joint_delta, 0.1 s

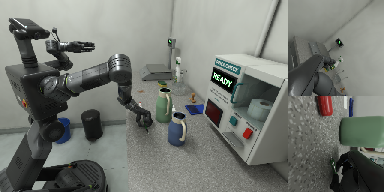R joints -47 127 7 120 -129 85 -88, 314 -529 3, -47 -57 -68, 77 -63 0, 0, tips 18 36 105, 20 55 107, 7 44 67, -10 40 59, -21 40 53. L joints 85 23 -40 144 37 -100 150, 354 -4 425, 40 -92 -4, -91 -40 5, 96, tips 15 12 123, 21 -106 124, 4 -106 125, -13 -107 122, -28 -104 102. Torso joints 304. Camera -232 -931 559, 71 54 -45, 61 -79 0

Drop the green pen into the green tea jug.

R526501492514504517507500t501508496i500491495m500500498r500501498l500501498 L500500501500501500500500
